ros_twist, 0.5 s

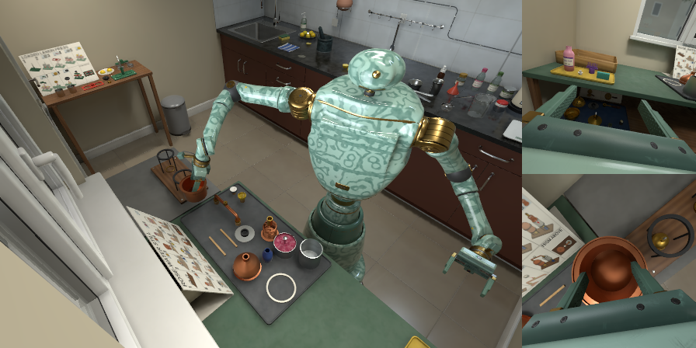R 401 -590 168, 27 -29 -92, -73 -68 0, 76. L 290 497 86, 95 -31 -7, -31 -95 -5, 110. Base. Camera 1023 107 1058, -63 -36 -69, -48 88 -2

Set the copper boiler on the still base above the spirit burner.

right_twist: {linear: {x: -0.083, y: -0.172, z: 0.015}, angular: {x: 0.01, y: -0.01, z: -0.47}}
right_gripper: {position: 0.080}
left_twist: {linear: {x: 0.000, y: 0.000, z: 0.000}, angular: {x: 0.00, y: 0.00, z: 0.00}}
left_gripper: {position: 0.110}
cmd_vel: {linear: {x: 0.000, y: 0.000}, angular: {z: 0.000}}
